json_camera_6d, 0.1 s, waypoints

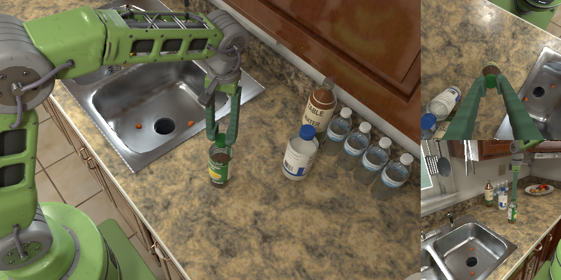R 30 -17 1003, 1 58 82, -95 -25 19, 24. Camera 1050, 0 -58 -82
{"arm": {"position": [0.030, -0.017, 1.003], "rotation": [-0.316, 0.776, -0.545, -0.949, -0.252, 0.190], "gripper": 0.024}}

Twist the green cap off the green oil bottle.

{"arm": {"position": [0.031, -0.014, 1.005], "rotation": [-0.320, 0.778, -0.541, -0.947, -0.256, 0.192], "gripper": 0.024}}
